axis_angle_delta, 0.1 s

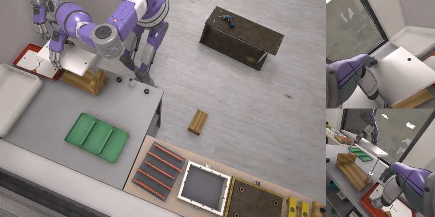R 431 -207 940, 10 27 -96, 75 61 25, 60, tips 15 9 125, 21 84 125, 4 84 125, -13 85 122. L 474 22 998, 0 -1 -100, -95 -33 0, 96, tips 14 24 117, 21 -117 117, 5 -117 119, -12 -118 115. Base. Camera 557 739 1721, -28 -22 -94, -68 73 3

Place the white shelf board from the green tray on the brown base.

right position: 0.0 0.0 0.0; thumb: 0.0 0.0 0.0; index: 0.0 0.0 0.0; middle: 0.0 0.1 0.0; ring: 0.0 -0.1 0.0
left position: 0.0 -0.1 -0.6; rotation: -0.46 -0.19 0.86 0.9; thumb: 0.0 -3.2 0.9; index: -0.1 2.2 0.7; middle: 0.0 1.3 0.2; ring: 0.0 0.3 0.1
base: 0.0 0.0 0.0
